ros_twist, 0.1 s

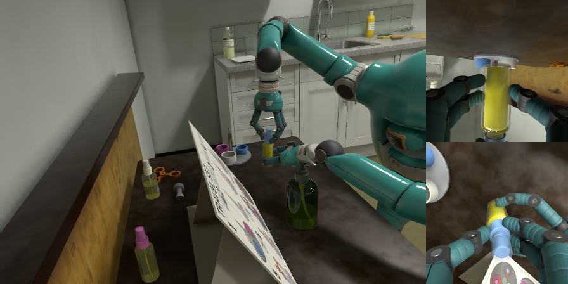R 421 -289 144, 3 -3 -100, -44 90 -4, 13, tips 0 -15 144, 12 14 145, -12 17 147. L 421 -284 75, 4 -94 -35, 100 5 0, 28, tips 0 23 144, 12 -22 146, -12 -23 146. Base. Camera 1008 403 527, -45 -80 -39, -84 53 -11

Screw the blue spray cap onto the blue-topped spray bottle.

right_twist: {linear: {x: -0.007, y: 0.005, z: -0.002}, angular: {x: -0.05, y: -0.23, z: -2.01}}
right_gripper: {position: 0.000}
right_thumb: {thumb_x: 0.000, thumb_y: 0.000, thumb_z: 0.000}
right_index: {index_x: 0.000, index_y: 0.000, index_z: 0.000}
right_middle: {middle_x: 0.000, middle_y: 0.000, middle_z: 0.000}
left_twist: {linear: {x: 0.000, y: 0.000, z: 0.000}, angular: {x: 0.00, y: 0.00, z: 0.00}}
left_gripper: {position: 0.013}
left_thumb: {thumb_x: 0.000, thumb_y: 0.000, thumb_z: 0.000}
left_index: {index_x: 0.000, index_y: 0.000, index_z: 0.000}
left_middle: {middle_x: 0.000, middle_y: 0.000, middle_z: 0.000}
cmd_vel: {linear: {x: 0.000, y: 0.000}, angular: {z: 0.00}}
